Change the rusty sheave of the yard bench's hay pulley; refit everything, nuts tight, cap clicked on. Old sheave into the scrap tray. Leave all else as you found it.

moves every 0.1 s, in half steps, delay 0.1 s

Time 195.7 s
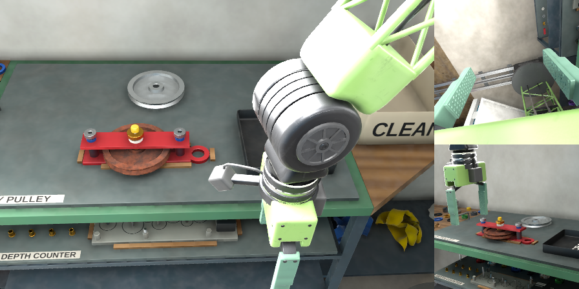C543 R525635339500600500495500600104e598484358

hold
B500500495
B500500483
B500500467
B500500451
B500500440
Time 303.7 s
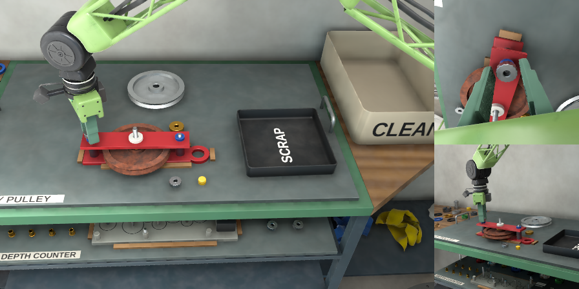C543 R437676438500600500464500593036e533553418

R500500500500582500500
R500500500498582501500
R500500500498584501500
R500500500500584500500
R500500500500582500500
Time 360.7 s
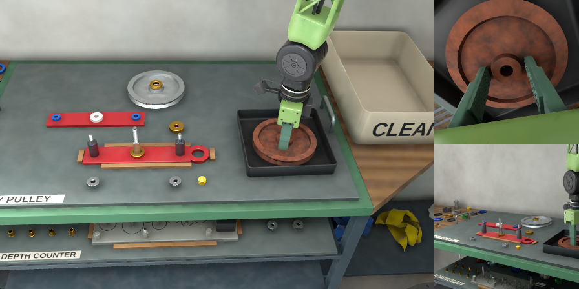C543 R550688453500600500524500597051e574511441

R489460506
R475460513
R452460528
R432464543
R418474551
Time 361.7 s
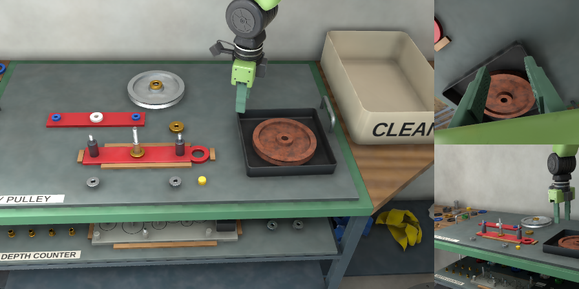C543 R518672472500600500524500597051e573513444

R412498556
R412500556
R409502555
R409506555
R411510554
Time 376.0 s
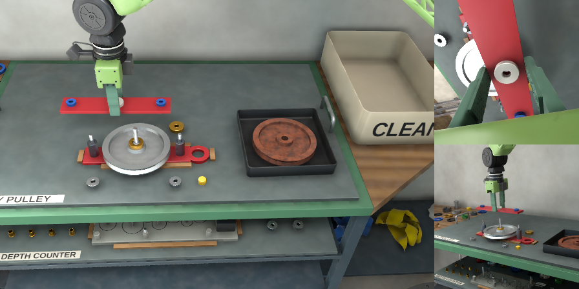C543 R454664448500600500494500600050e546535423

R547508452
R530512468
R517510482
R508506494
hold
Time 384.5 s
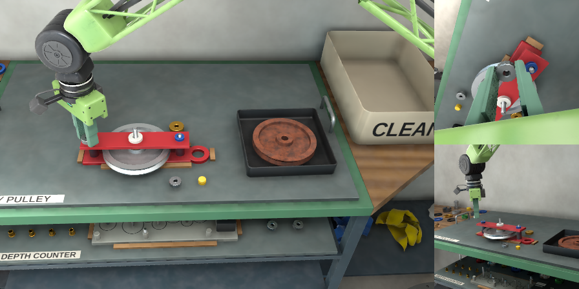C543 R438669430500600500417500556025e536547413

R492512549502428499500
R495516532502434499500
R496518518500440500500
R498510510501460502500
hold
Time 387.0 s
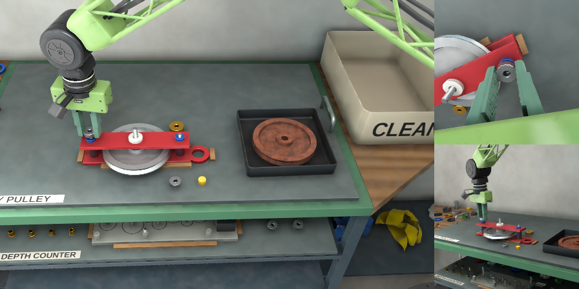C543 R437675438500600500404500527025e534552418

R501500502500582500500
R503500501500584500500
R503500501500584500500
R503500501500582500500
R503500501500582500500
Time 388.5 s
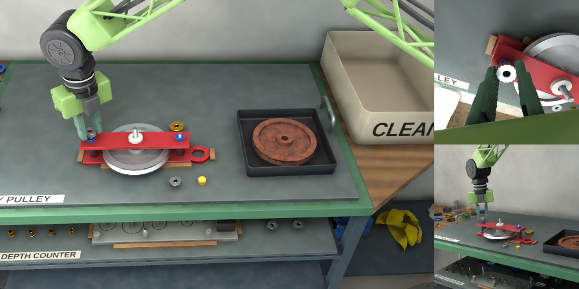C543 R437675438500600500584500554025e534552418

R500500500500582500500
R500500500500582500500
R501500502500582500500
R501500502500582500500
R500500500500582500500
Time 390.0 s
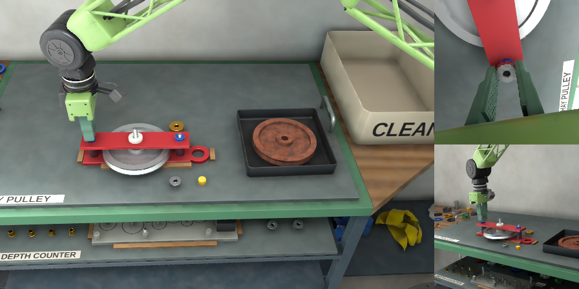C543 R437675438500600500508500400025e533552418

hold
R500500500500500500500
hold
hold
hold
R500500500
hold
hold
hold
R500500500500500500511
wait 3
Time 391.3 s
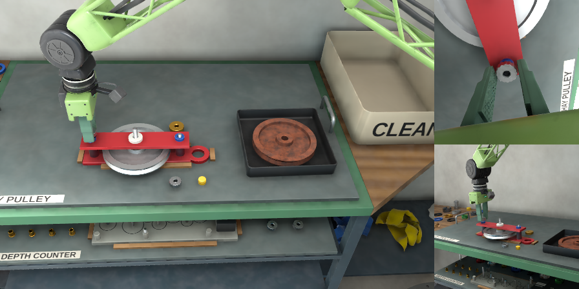C543 R437675438500600500508500400036e533552418

R500500500500492500500
R500500500500462500500
R501500502500434500500
R501500502500422500500
R500500500500418500500
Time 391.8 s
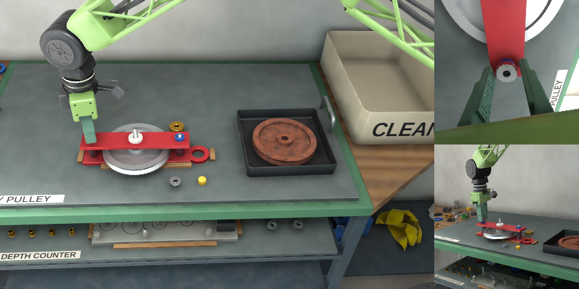C543 R437675438500600500541500409036e534552418

R500500500500416500500
R500500500500416500500
R500500500500418500500
R500500500500418500500
R500500500500416500500
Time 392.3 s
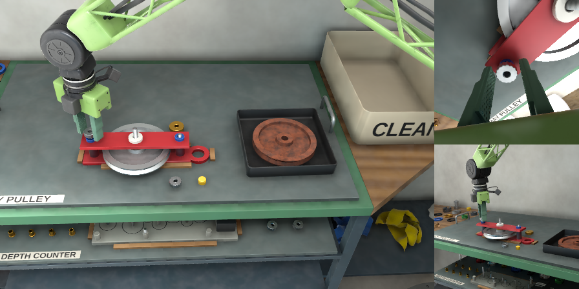C543 R437675438500600500593500463036e534552418

R500500500500416500500
R500500500500418500500
R500500500500420500500
R500498500500420500500
R500500500500418500500
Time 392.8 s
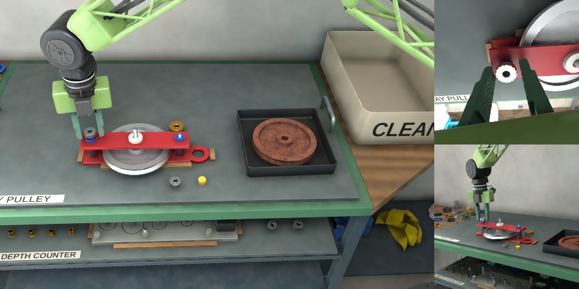C543 R437675438500600500592500539036e534552418

R500500500500416500500
R500500500500416500500
R500500500500418500500
R500500500500418500500
R500500500500416500500
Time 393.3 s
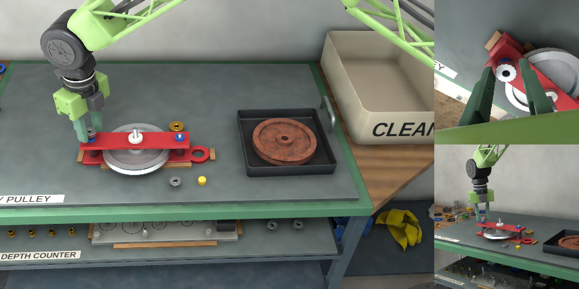C543 R437675438500600500538500592036e534552418

R500500500500416500500
R500500500500418500500
R500500500500418500500
R500500500500416500500
R500500500500416500500
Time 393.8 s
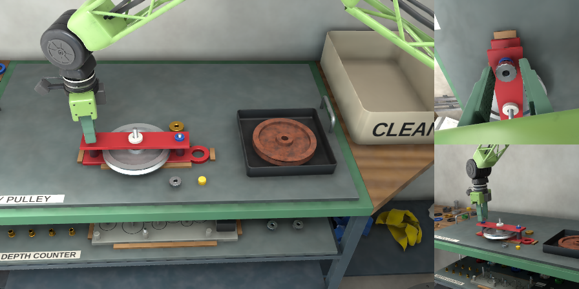C543 R437675438500600500462500593036e534552418

R500500500500416500500
R500500500500418500500
R500500500500418500500
R500500500500416500500
R500500500500416500500
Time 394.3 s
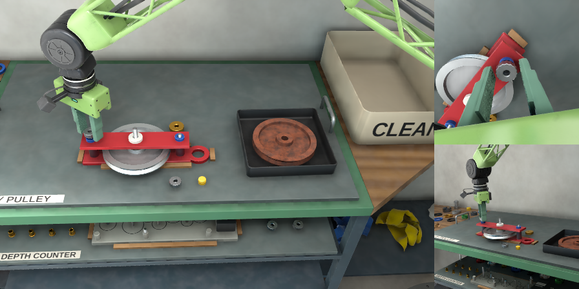C543 R437675438500600500408500539036e534552418

R500500500500418500500
R500500500500420500500
R500500500500420500500
R500500500500418500500
R500500500500416500500
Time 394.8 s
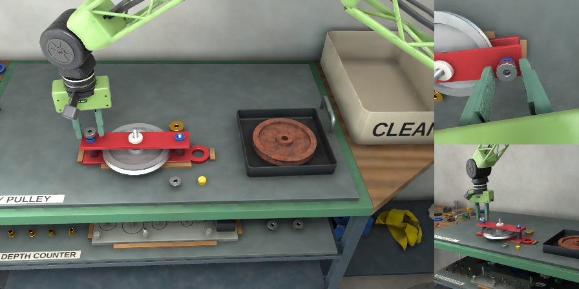C543 R437675438500600500407500464036e533552418

R500500500501416502500
R500500500501418502500
R500500500500434500500
R500500500500464500500
hold
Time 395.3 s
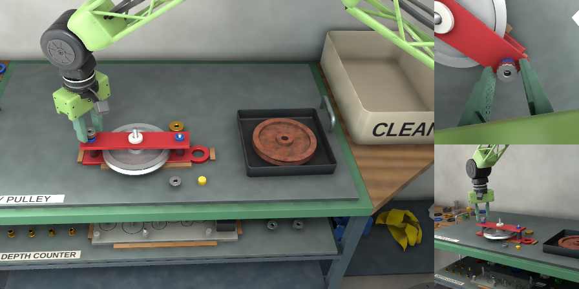C543 R437675438500600500451500413036e534552418

hold
R500500500500502500464
hold
hold
hold
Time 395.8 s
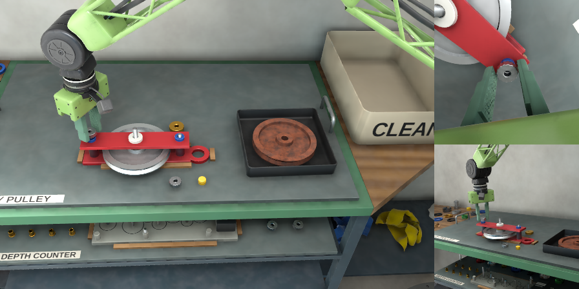C543 R437675438500600500452500412027e534552418

hold
hold
R500500500500516500500
R500500500500548500500
R500500500500574500500
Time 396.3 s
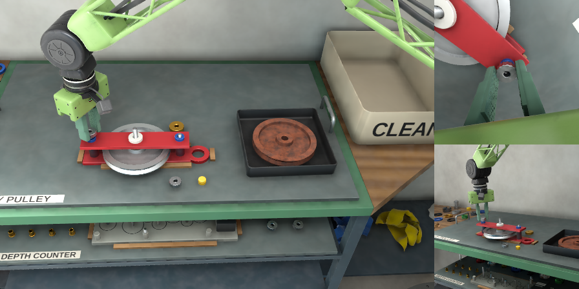C543 R437675438500600500444500417026e534552418

R500500500500582500500
R501500502500582500500
R501500502500582500500
R501500502500582500500
R501500502500582500500
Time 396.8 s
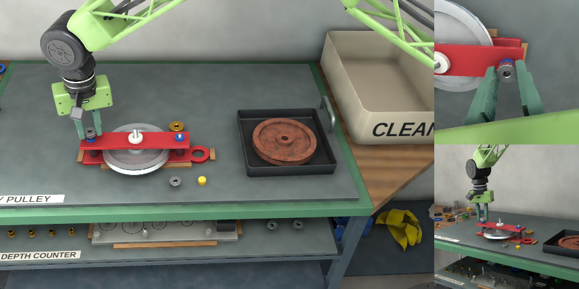C543 R437675438500600500402500479026e534552418

R501500502500582500500
R501500502500582500500
R501500502500584500500
R501500502500584500500
R501500502500584500500
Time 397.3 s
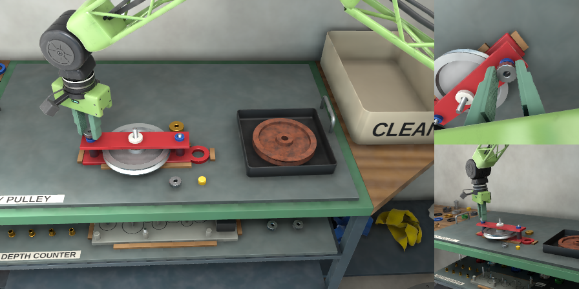C543 R436675438500600500415500553026e533552418

R501500502500582500500
R501500502500582500500
R500500500500584500500
R500500500500584500500
R500500500500584500500
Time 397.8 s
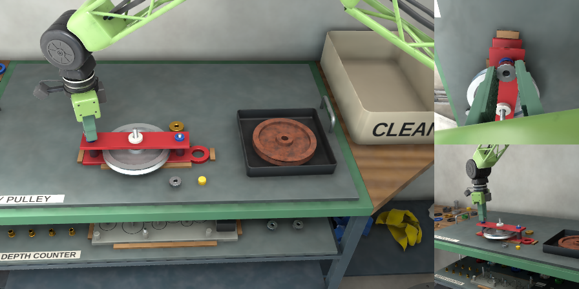C543 R437675438500600500477500597025e533552418

R500500500500584500500
R500500500500584500500
R500500500500582500500
R500500500500582500500
R500500500500584500500
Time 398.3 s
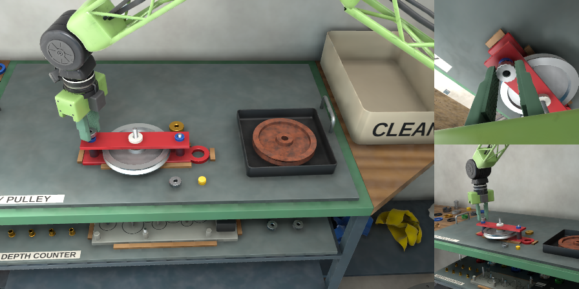C543 R437675438500600500552500585025e533552418

R500498500500584500500
R501498502500582500500
R501498502500582500500
R501498502500582500500
R500500500500582500500
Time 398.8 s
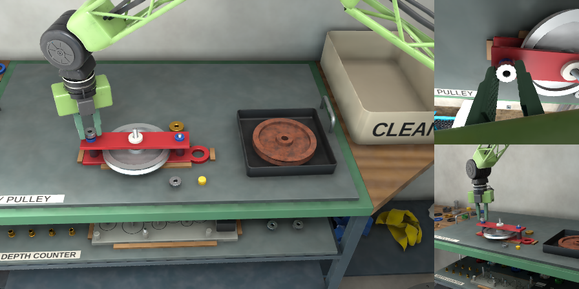C543 R437675438500600500597500524025e533552418

R500500500500582500500
R501500502500582500500
R501500502500584500500
R501500502500584500500
R501500502500584500500
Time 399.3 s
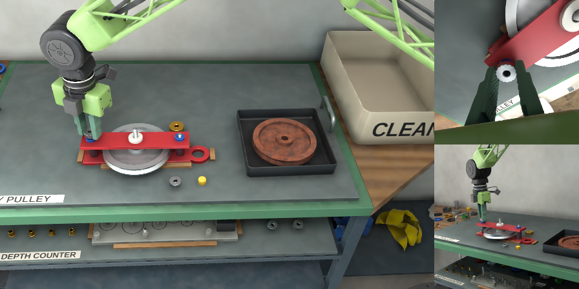C543 R436675438500600500586500449025e533552418

R501500502500584500500
R501500502500582500500
R501500502500582500500
R503498501500582500500
R503498501502556499500
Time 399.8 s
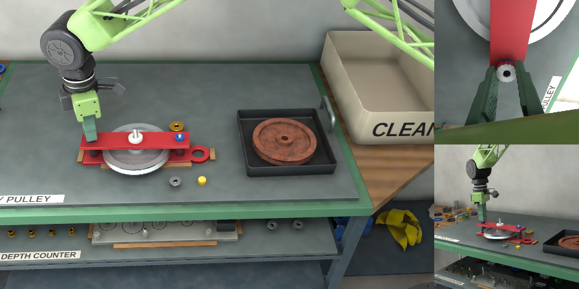C543 R436675438500600499526500403025e534552418

R503498501502522499500
R503498501500504500500
hold
R500500500500500500500
hold
hold
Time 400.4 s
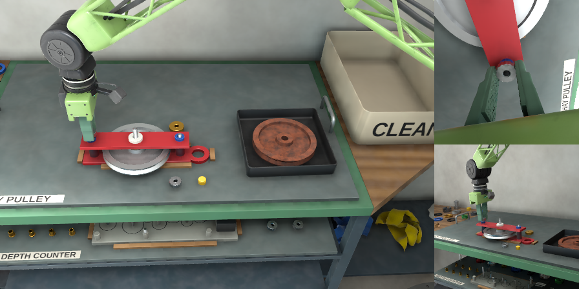C543 R436675438500600500508500400025e533552418

hold
R500500500500500500511
hold
hold
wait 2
R500500500500478500500
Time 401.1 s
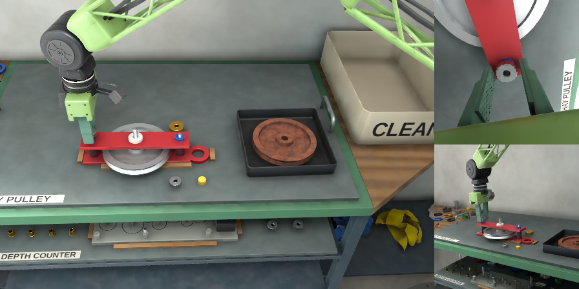C543 R436675438500600500508500400036e533552418

R501500502500446500500
R503498501500424500500
R503498501500418500500
R500500500500418500500
R498502501500418500500
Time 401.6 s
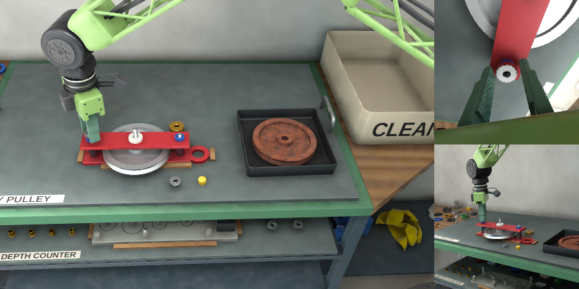C543 R437675438500600500566500425036e534552418

R500500500500416500500
R500498500500416500500
R500500500500416500500
R500502500500418500500
R500500500500418500500
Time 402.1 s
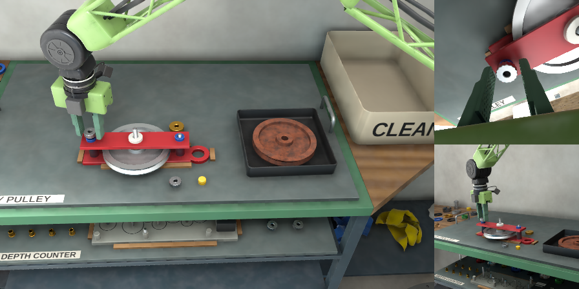C543 R437675439500600500600500494036e533552418

R500500500500418500500
R500500500500418500500
R500500500500418500500
R500500500500418500500
R500500500500418500500
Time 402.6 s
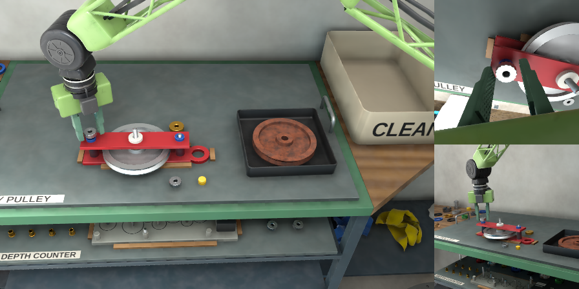C543 R437675439500600500576500565036e533552418

R500500500500418500500
R500500500500418500500
R500500500500416500500
R500500500500416500500
R500500500500416500500
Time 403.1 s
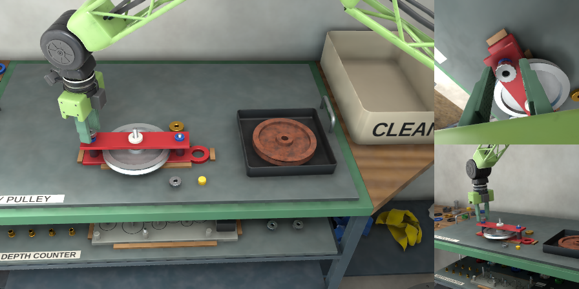C543 R437675439500600500508500600036e533552418

R500500500500418500500
R500500500500418500500
R500500500500416500500
R500500500500416500500
R500500500500416500500
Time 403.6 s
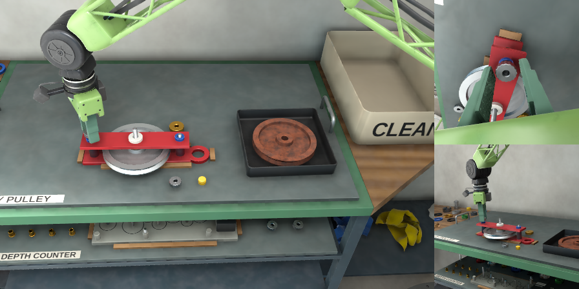C543 R437675438500600500435500576036e533552418

R500500500500418500500
R500500500500418500500
R500500500500416500500
R500500500500418500500
R500500500500420500500
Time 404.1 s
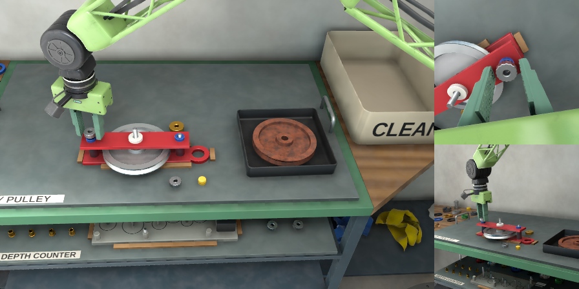C543 R437675438500600500400500509036e533552418

R500500500500418500500
R500500500500418500500
R500500500500418500500
R500500500500416500500
R500500500500416500500
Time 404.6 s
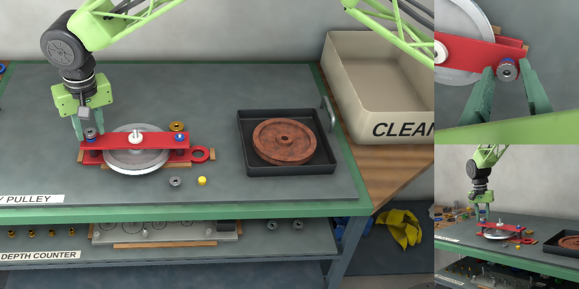C543 R437675438500600500423500437036e533552418

R500500500500422500500
R500500500500448500500
hold
hold
R500500500500500500464
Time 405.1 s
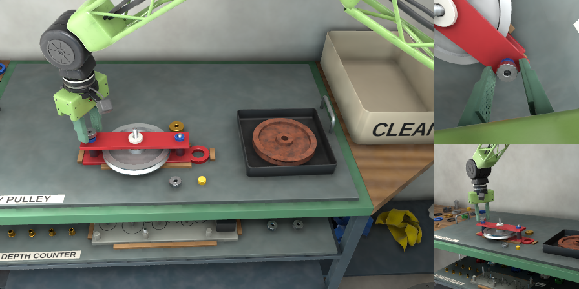C543 R437675438500600500452500412036e533552418

hold
hold
hold
hold
hold
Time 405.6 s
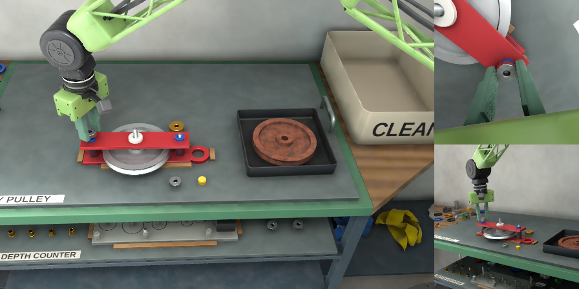C543 R437675438500600500452500412026e533552418

R500500500500504500500
R500500500500532500500
R500500500500564500500
R500500500500580500500
R500500500500584500500
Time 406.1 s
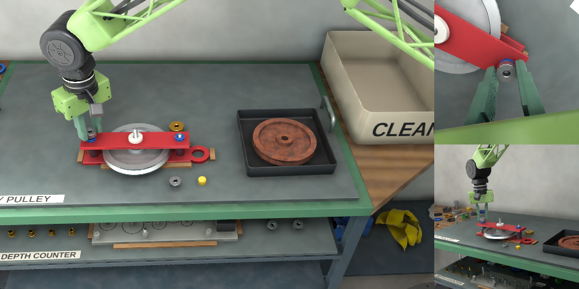C543 R437675438500600500422500437026e533553418

R500500500500584500500
R500500500500582500500
R500500500500580500500
R500500500500580500500
R500500500500582500500
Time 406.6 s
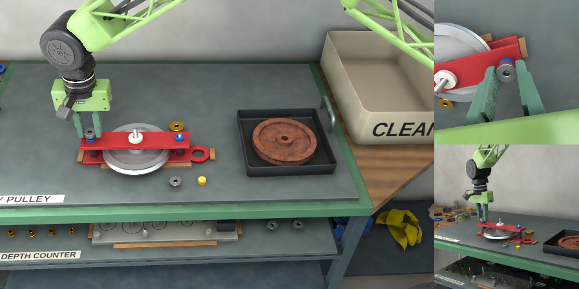C543 R437675438500600500400500509026e533553418

R500500500500584500500
R500500500500584500500
R500500500500584500500
R500500500500584500500
R500500500500582500500
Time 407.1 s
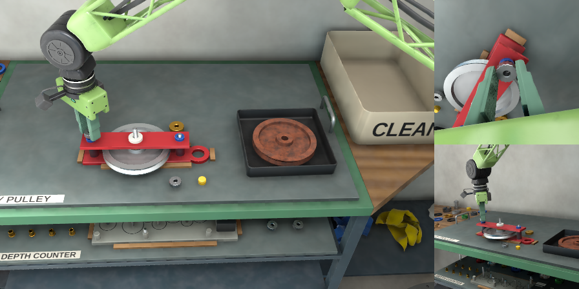C543 R437675438500600500436500577026e533553418

R500500500500582500500
R500500500500584500500
R500500500500584500500
R500500500500584500500
R500500500500584500500
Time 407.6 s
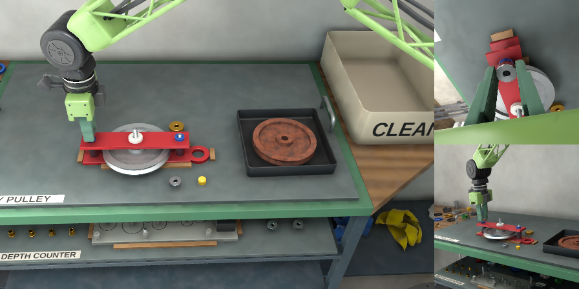C543 R437676438500600500509500600026e533552418

R500500500500582500500
R500500500500582500500
R500500500500584500500
R500500500500584500500
R500500500500582500500
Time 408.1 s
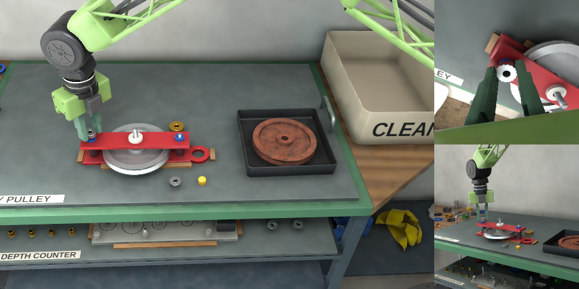C543 R437676438500600500576500565026e533552418

R500500500500582500500
R500500500500582500500
R500500500500582500500
R500500500500582500500
R500500500500582500500
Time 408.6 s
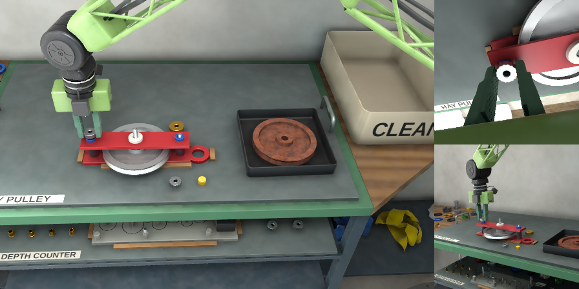C543 R437676438500600500600500494026e533552418

R500500500500584500500
R500500500500584500500
R500500500500584500500
R500500500500584500500
R500500500500582500500
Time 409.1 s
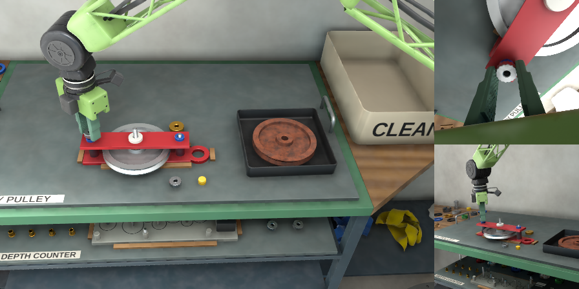C543 R437676438500600500566500425026e533553418

R500500500500582500500
R500500500500584500500
R500500500500572500500
R500500500500538500500
hold
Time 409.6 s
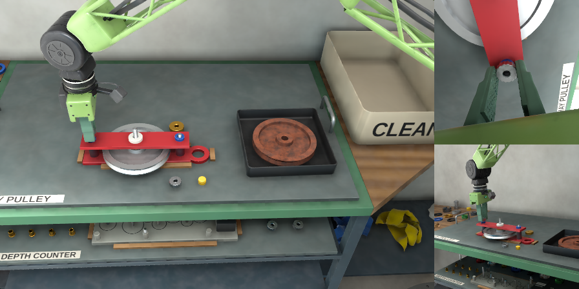C543 R437676438500600500509500400026e533553418

hold
R500500500500500500510
hold
hold
hold
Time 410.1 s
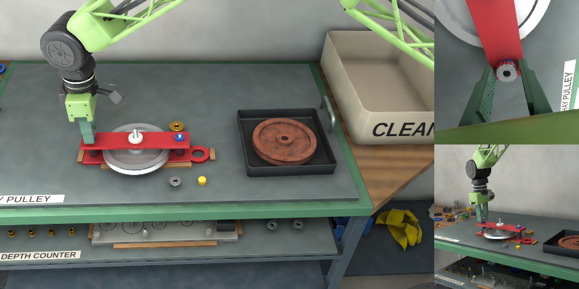C543 R437676438500600500509500400037e533553418

R500500500500498500500
R500500500500472500500
R500500500500440500500
R500500500500422500500
R500500500500416500500
